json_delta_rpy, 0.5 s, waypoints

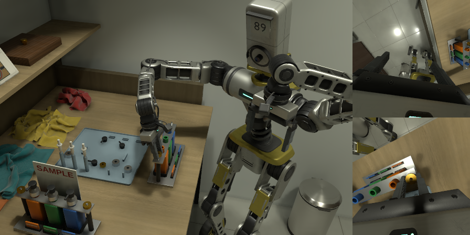R 442 -162 164, -11 21 -97, 90 44 -1, 27. L 370 236 443, 0 0 -100, 0 -100 0, 110. Base. Camera 1058 590 977, -57 -61 -55, -74 67 4

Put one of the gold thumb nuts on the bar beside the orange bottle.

{"right": {"position": {"x": 0.0, "y": 0.0, "z": -14.0}, "rotation": {"roll": 0.0, "pitch": -0.5, "yaw": -0.1}, "grip": 0.15}, "left": {"position": {"x": -0.4, "y": 0.7, "z": 0.1}}}
